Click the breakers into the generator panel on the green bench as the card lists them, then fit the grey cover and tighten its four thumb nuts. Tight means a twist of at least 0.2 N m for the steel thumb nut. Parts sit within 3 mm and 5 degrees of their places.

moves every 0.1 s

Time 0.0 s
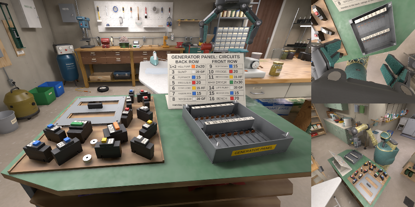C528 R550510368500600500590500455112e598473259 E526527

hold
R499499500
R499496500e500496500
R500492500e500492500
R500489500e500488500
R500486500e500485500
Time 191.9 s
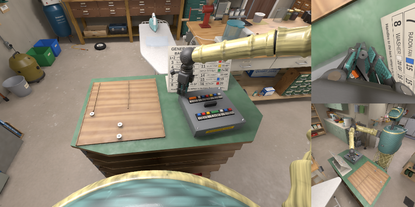C549 R539651411500600500561500579022e624542342 E499548

R501504499499553500500e494491501
R501504499500553500500e493490501
R501504499500552500500e493490501
R501504499499552500500e492490501
R501504499499553500500e491489501
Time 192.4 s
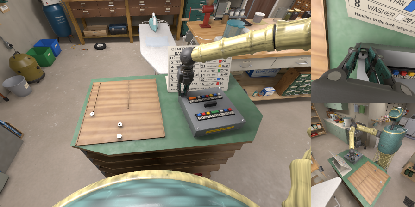C549 R539651411500600500600500492022e620536342 E499548

R500504499500553500500e491489501
R500504499500553500500e490488501
R501504499499553500500e488486501
R501504499499553500500e487486501
R501504499500552500500e486486501
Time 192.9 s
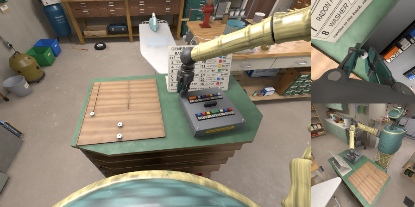C549 R539651411500600500546500411022e614528343 E499548

R501504499499553500500e485485501
R501504499499553500500e483485502
R501504499499544499500e484487502
R501504499499524499500e490494502
hold
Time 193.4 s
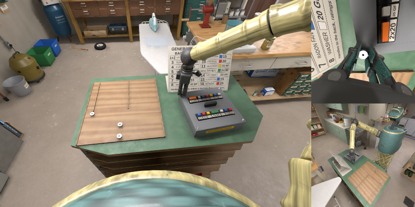C549 R539651411499600500478500402022e608521343 E499548

hold
R500500500500500500500
hold
hold
hold
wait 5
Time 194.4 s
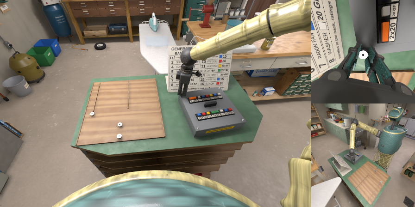C549 R539651411499600500478500402022e607520342 E499548

R500501499500479499510
R500503499500457499500e514516501
R500502500500450500500
R501500500500449500500e516518500
R499499500500449500500
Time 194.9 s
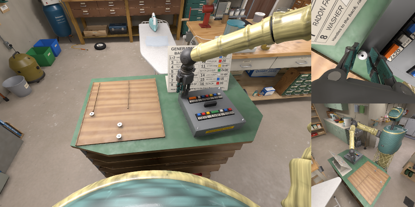C549 R539652411500600500555500417033e613527342 E499548

R498499500500450500500e513516500
R499499500500450500500
R500500500500449500500e511515500
R499500500500449500500
R499500500500450500500e508513500
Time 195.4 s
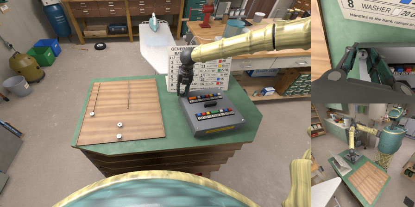C549 R539652411500600500600500499033e619535342 E499548

R499499500500449500500
R500500499500449500500e509513499
R500499500500449500500
R499500500500450500500e506511500
R499500500500450500500
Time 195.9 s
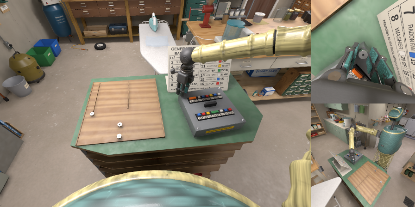C549 R539651411500600500557500582033e623541342 E499548

R499500500500449500500e507511499
R500500500500449500500
R500500500500450500500e506510499
R499500500500449500500
R499500499500449500500e505508499
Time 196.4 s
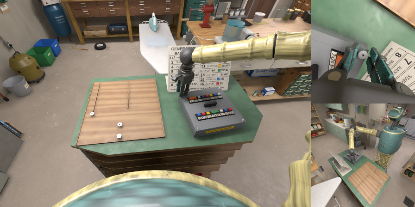C549 R539652411500600500473500596033e626546342 E499548

R499499500500449500500
R500500500500450501500e506508498
R500500500500450501500
R500500499500449500500e504508499
R499499500501449500500
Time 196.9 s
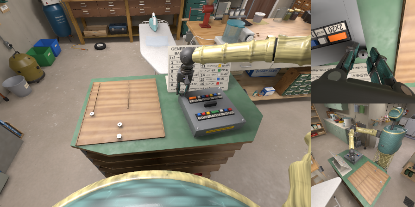C549 R539651411500600500402500522033e628550342 E499548

R499500500500450500500e503508500
R499500500500450500500
R500500500500453500500e502506500
R500500500500470500500
R500500499500493500479
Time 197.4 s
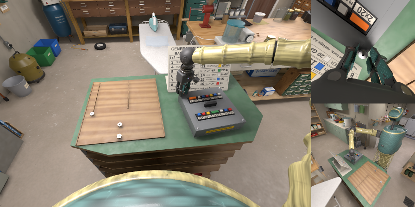C549 R539652411500600500413500451033e629554342 E499548

R499499500500520500500
R499499500500541500500e499496500
R499499500500549500500
R499499500500550500500e498494500
R499499500500549500500
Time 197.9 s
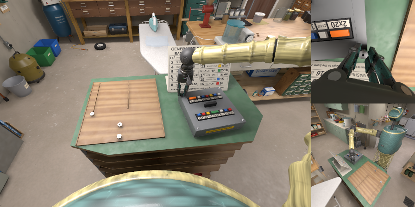C549 R539652411500600500404500527022e628551342 E499548

R499499500500549500500e498495500
R499499499500550500500
R499499499500550500500e496494501
R499499500500549500500
R499499500500549500500e496493501
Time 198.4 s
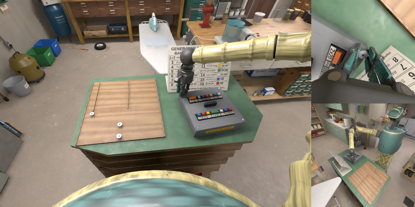C549 R539652411500600500466500594022e627547342 E499548

R499499500500550500500
R499499500499550500500e495492501
R499499500499549500500
R499499500499549500500e495493501
R499499500499550500500
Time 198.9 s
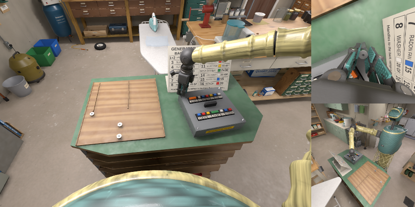C549 R539652411500600500557500582022e624543342 E499548

R499499500500552500500e495491500
R499499500500552500500
R499499500500552500500e493490501
R499499500500552500500
R499499500500552500500e493489500
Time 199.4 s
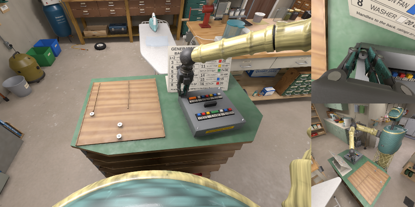C549 R539652411500600500600500497022e620536342 E499548

R499499500499552500500
R499499500499552500500e491487500
R499499500500552500500
R500499500500552500500e489485500
R500499499500552500500e489486500
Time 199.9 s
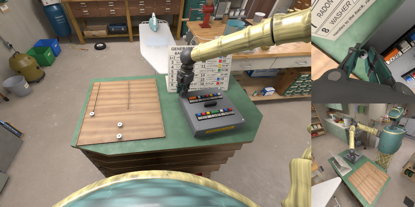C549 R539652411500600500552500414022e615529343 E499548

R500499499500553500500e487485500
R500499499500552500500
R500500499499552499500e483484501
R500499499499544499500
R500499499500523500500
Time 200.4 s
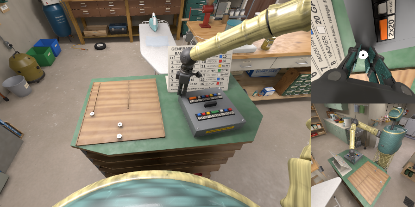C549 R539652411500600500466500406022e607520342 E499548

R500499499500507500500
hold
hold
R500499499500477500510e510510500
R500500499500455500500e518518500
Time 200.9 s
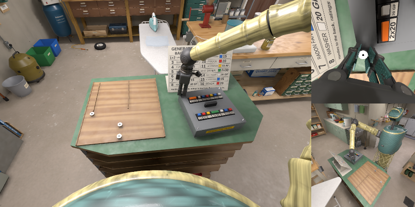C549 R539651411500600500486500401029e608521342 E499548

R500500499500447500500e518519500
R500500500500447500500e516518500
R499500500500448500500e515517500
R499500500500448500500
R500500500500448500500e512516500
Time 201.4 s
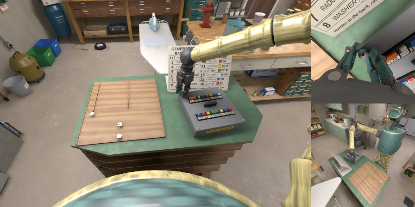C549 R539652411500600500576500435032e616530343 E499548

R499500500500448500500
R500500500500448500500e510514500
R499500500500448500500
R499500500500448500500e509512499
R499500500500448500500e509514499
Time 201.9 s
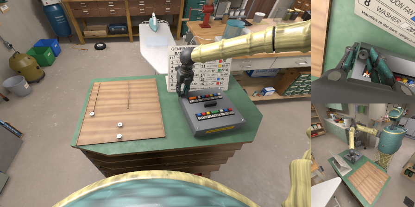C549 R539652411500600500596500530032e621538343 E499548

R500499500500449500500
R500500500500450500500e507510499
R499500500500451500500
R499500500500451501500e507510499
R500500499500451501500e507511499
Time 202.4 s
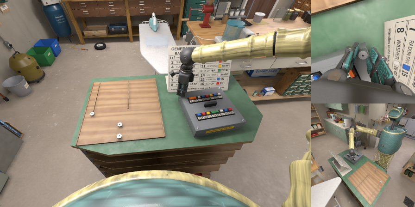C549 R539652411500600499531501595032e625543342 E499548

R500500499500450500500e506510499
R500499500501450500500
R499500500501451500500e503507500
R499500500500451500500e504509500
R500500500500450500500
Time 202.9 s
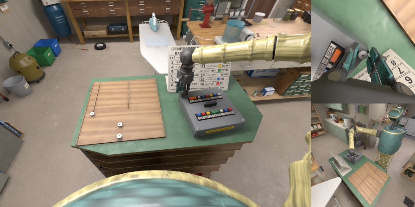C549 R539652411500600500440500580032e627548342 E499548

R500499500500450500500e504507499
R499500499500451500500
R499500500500451500500e503508500
R499499500500450500500
R500500500500450500500e504507499
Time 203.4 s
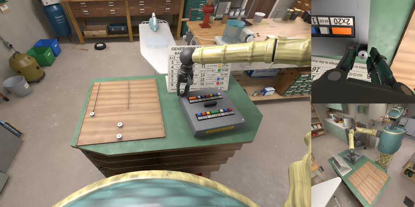C549 R539652411500600500400500497032e628552342 E499548

R500500500500451500500
R500500500500457500500e503506499
R499499500500476500500
R499500499500499500479
R499499500500524500500
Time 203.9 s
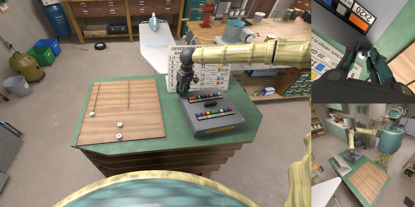C549 R539652411500600500409500458025e629554342 E499548

R499500500500542500500e499496500
R499499500500549500500
R499499500500550500500e498494500
R499499500500550500500
R499499500500550500500e498494500
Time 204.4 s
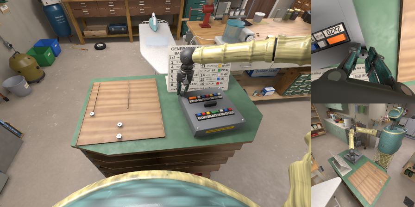C549 R539652411500600500412500547022e628550342 E499548

R499499500500550500500
R499499500500550500500e498495500
R499499500500549500500
R499499500500549500500e496493501
R499499500500550500500
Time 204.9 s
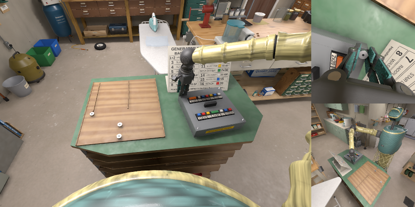C549 R539652411500600500488500599022e626547342 E499548

R499499500500550500500e495492501
R499499500499549500500
R499499500499549500500e495493501
R499499500499550500500
R499499500499550500500e495491500
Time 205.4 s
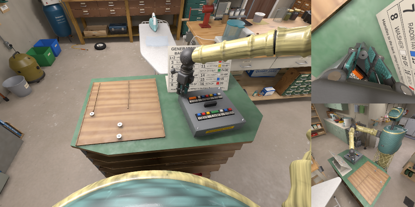C549 R539652411500600500574500567022e624542342 E499548

R499499500499550500500e494492501
R499499500499551500500e494491501
R499499500500552500500
R499499500500552500500e492488500
R499499500500552500500e493490500
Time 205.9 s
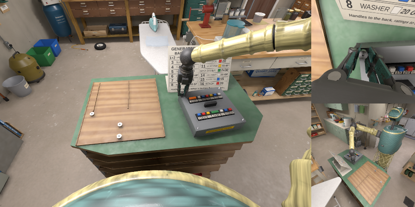C549 R539652411500600500597500476022e620536343 E499548

R500499500500552500500
R500499500500552500500e489486501
R500499500500552500500e491488500
R500499500499552500500
R500499499499552500500e486484500
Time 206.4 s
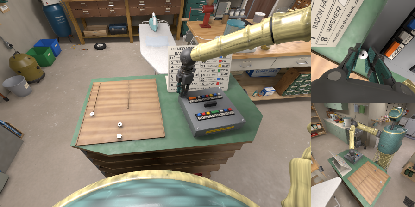C549 R539652411500600500532500405022e614528343 E499548

R500499499500552499500e486485500
R500499499500552499500
R500499499499542500500e485485501
R500499499499521500500
hold
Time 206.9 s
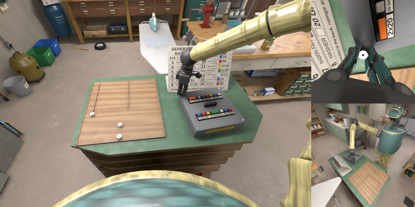C549 R539652411500600500465500406022e607521343 E499548

hold
R500499499500478500510e509510500
R500499499500455500500e517517500
R500499499500447500500e517519500
R500500500500447500500e514518501
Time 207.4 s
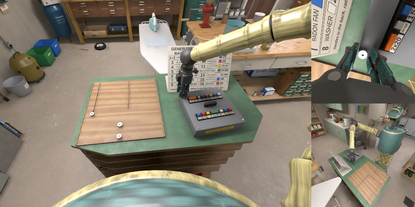C549 R539651411500600500518500402033e612526343 E499548

R499501500500448500500e513518501
R498500500500448500500e513517500
R500501500500448500500
R500500500500448500500e510514500
R499500500500448500500
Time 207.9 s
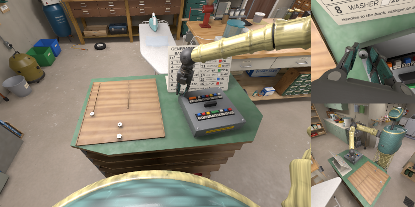C549 R539652411500600500596500471033e619535343 E499548

R500500500500448500500e508513500
R499500500500449500500e509513499
R500499500500449500500
R500500500500450500500e508511499
R499500500500450500500
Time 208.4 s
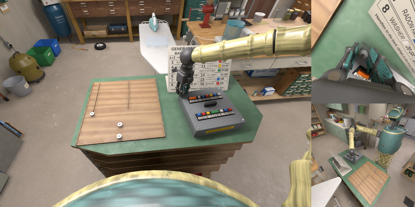C549 R539652411500600499577500563033e623541342 E499548

R499500500501450500500e506509499
R499499500501450500500
R500500499500451500500e506510499
R500499500500451500500
R500500500500450500500e504509500
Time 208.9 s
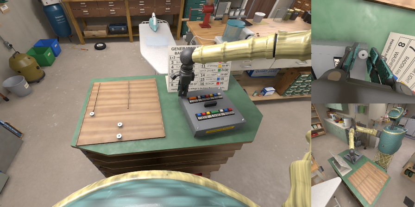C549 R539652411500600500493500600033e626546342 E499548

R499500500500450500500
R499501499500461500500e503507500
R499499500500482500500
R500499500500507500479
R500500500500532500500e498495500
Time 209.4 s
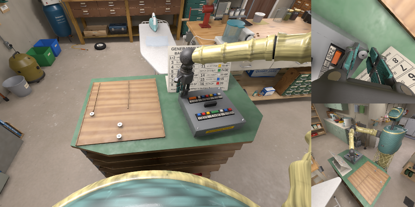C549 R539652411500600500462500593025e627548342 E499548

R499500500500546500500e498495500
R499499500500550500500
R499499500500551500500e496492500
R499499500500550500500
R499499500500550500500e495492501
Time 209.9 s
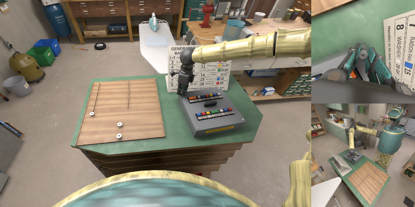C549 R539652411500600500554500584022e625544342 E499548

R499499500500550500500
R499499500500550500500e495491500
R499499500500550500500
R499499500500550500500e493490501
R499499500499550500500
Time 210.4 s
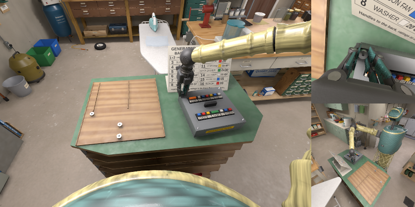C549 R539652411500600500600500504022e621538342 E499548

R499499500499550500500e492489501
R499499500500550500500e493490500
R499499500500550500500
R500499500500550500500e490487501
R500499499500547500500
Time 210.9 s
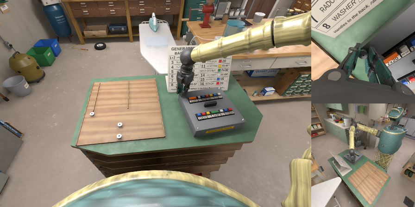C549 R539652411500600500562500421022e617532343 E499548

R500499499500541500500e491489500
R500499499499535500500
R500499500499529500500e492492501
R499499499500520499500
R499499499500510499500
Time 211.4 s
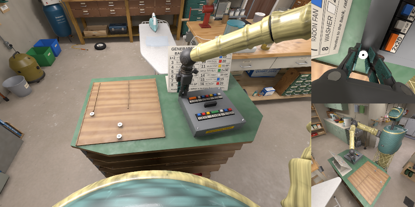C549 R539652411500600500517500401023e612527343 E499548

hold
hold
R500499499500501500517
hold
hold
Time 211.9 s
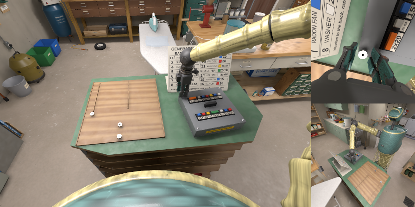C549 R539652411500600500514500401040e612526343 E499548

hold
R500499500
R499493500500499500500
R498486499500498500500e504497496
R494477497500495500500e504493494
R490474494500492500500e502490493
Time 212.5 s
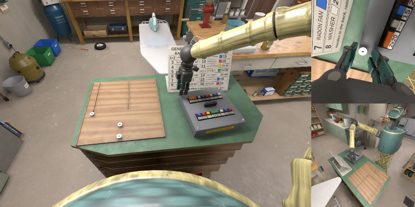C549 R538646410500600500517500402040e613524341 E499548

R483481491500487500500
R476491487499481500500
R469498483499474500500e490501507
R463500480500469500500e488504509
R459500478500465500500e484504510
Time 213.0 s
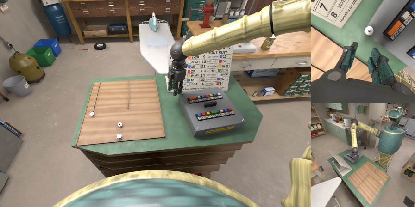C549 R526641403500600500550500413040e609522342 E499548

R454500475500462500500e480504512
R452500474500460500500e478505513
R451500473500460501500e476506513
R452500474500460501500e475506513
R452500473499460500500e472507514
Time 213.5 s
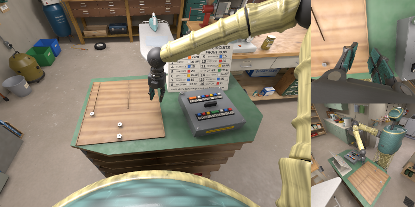C549 R497641388500600500598500478040e596524349 E499548

R452500474499460500500e470508514
R452502474500459500500e469510514
R453506473500459501500e467512514
R453510474500460501500e464514514
R454516475500462501500e462518514
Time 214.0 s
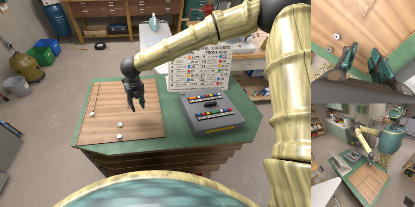C549 R471643373500600500584500554040e577530357 E499548

R456521476500464500500e462522514
R463523480500469500500
R469523483500474501500
R477520487500480501500
R483516490500485501500e483515505
